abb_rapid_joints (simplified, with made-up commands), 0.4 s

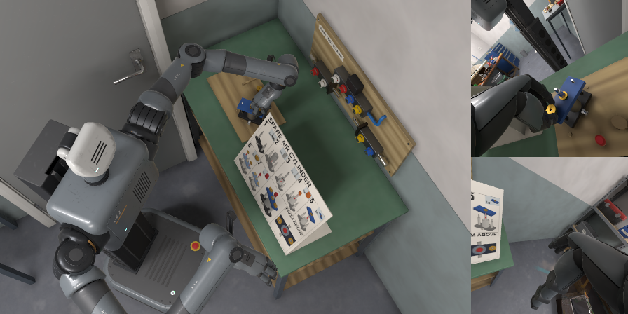R joints 71 47 -59 112 -130 90 -105, 505 1 296, 0 0 -100, 100 0 0, 96, tips 17 -13 122, 29 106 124, 6 107 125, -18 107 121. L joints -14 77 1 76 107 -100 -135, 279 599 110, 1 0 -100, 43 90 1, 16, tips 17 -31 123, 25 -64 124, 6 -63 123, -13 -40 59. Torso joints 731. Camera 621 -265 1745, -20 35 -91, 91 41 -4
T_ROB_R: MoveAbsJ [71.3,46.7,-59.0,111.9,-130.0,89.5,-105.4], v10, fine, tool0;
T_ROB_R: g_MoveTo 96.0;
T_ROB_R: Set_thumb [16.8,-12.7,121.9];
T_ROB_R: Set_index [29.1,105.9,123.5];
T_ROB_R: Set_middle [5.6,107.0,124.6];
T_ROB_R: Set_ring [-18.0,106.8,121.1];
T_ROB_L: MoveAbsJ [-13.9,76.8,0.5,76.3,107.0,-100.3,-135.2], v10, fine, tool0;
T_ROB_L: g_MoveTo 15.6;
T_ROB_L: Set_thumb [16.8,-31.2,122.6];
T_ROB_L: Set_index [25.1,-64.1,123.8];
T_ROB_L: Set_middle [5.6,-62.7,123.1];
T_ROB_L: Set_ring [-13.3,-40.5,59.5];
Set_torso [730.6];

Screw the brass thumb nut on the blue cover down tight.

T_ROB_R: MoveAbsJ [71.4,46.6,-58.9,111.8,-129.9,89.6,-105.4], v10, fine, tool0;
T_ROB_L: MoveAbsJ [-9.4,78.3,-6.4,79.6,100.3,-104.5,-149.2], v80, fine, tool0;
T_ROB_L: g_MoveTo 17.9;
T_ROB_L: Set_thumb [16.8,-30.3,122.6];
T_ROB_L: Set_index [25.1,-65.4,124.0];
T_ROB_L: Set_middle [5.6,-63.8,123.3];
T_ROB_L: Set_ring [-13.3,-40.5,60.5];
Set_torso [729.7];
